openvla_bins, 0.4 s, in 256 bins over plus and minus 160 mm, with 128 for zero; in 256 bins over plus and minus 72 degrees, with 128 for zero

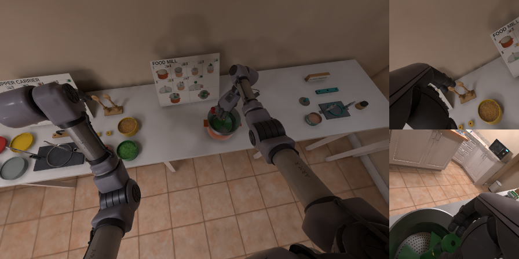R 172 -85 840, -1 40 92, -73 62 -28, 34, tips 16 22 124, 23 71 125, 5 71 125, -11 40 66, -27 38 59. L -374 -62 538, 0 40 92, 35 86 -38, 96, tips 15 12 123, 26 -105 124, 5 -106 125, -16 -106 122, -40 -102 103. Base. Camera 930, 0 -40 -92

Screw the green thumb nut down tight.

127 128 128 128 130 133 79 127 127 128 128 124 128 128 125 128 128 128 128 128 128 128 128 128 128 128 128 128 255 128 128 128 128 128 128 128 128 128 128 128 128 128 128 128 128 128 128
